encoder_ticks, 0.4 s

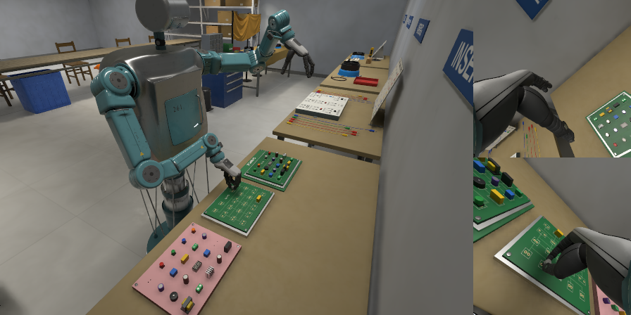R joints 33 17 -79 108 -7 -91 81, 362 -16 31, 3 0 -100, 100 -4 3, 1, tips 15 35 124, 16 57 125, 7 45 63. L joints 78 60 -33 109 70 -105 34, 471 349 449, 0 0 -100, -100 0 0, 96, tips 15 12 123, 21 -106 124, 4 -106 125. Torso joints 387. Base. Camera 754 -714 682, -40 75 -53, 88 48 1
2429,2241,1148,3281,1974,1009,2971,1,15,35,124,16,57,125,7,45,63,2938,2728,1677,3288,2840,855,2433,96,15,12,123,21,-106,124,4,-106,125,387,0,0,2048

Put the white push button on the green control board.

2432,2255,1135,3290,1966,1032,2956,0,17,47,120,18,44,121,7,45,63,2938,2728,1677,3289,2840,855,2433,96,15,12,123,21,-106,124,4,-106,125,387,0,0,2048
